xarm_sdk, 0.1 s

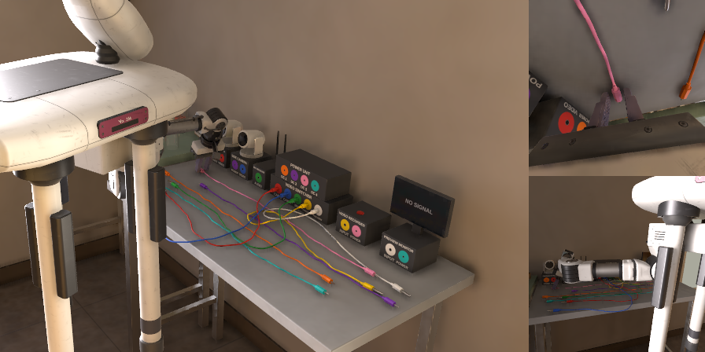R 855 228 868, 15 35 -93, -91 41 1, 26. Base. Camera -817 -965 1729, 80 45 -40, 51 -86 6
arm.set_servo_cartesian([854.5, 227.7, 868.2, 179.6, 22.2, -114.5])
arm.set_gripper_position(198)
base.move(0.0, 0.0, 0.0)

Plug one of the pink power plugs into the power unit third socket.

arm.set_servo_cartesian([854.5, 227.7, 868.1, 179.6, 22.1, -114.5])
arm.set_gripper_position(0)
base.move(0.1, 0.0, 0.0)
